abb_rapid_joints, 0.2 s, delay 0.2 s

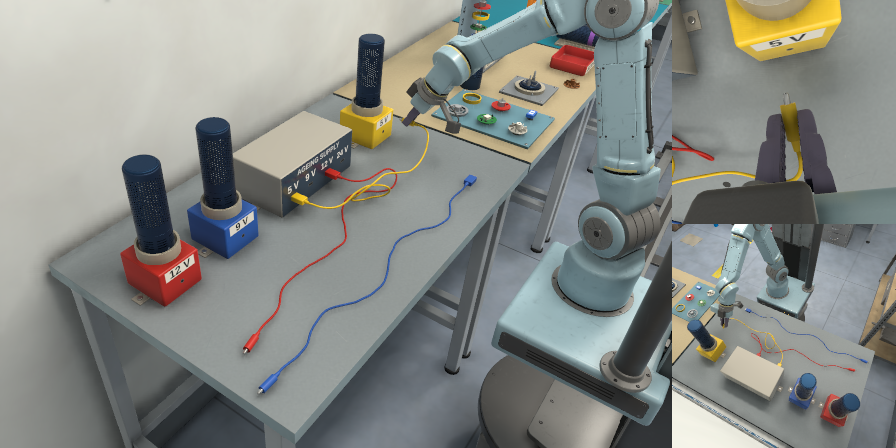R joints 23 14 22 116 -15 25 -4, 557 -30 95, 49 1 -87, 2 -100 0, 11. Torso joints 320. Camera -22 1079 773, 45 -64 -63, -81 -59 3
MoveAbsJ [23.2,14.0,22.0,116.1,-14.5,25.4,-3.8], vmax, fine, tool0;
g_MoveTo 11.3;
Set_torso [319.9];

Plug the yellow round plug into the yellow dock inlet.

MoveAbsJ [23.2,15.6,21.0,116.2,-14.9,23.0,-3.2], vmax, fine, tool0;
g_MoveTo 0.0;
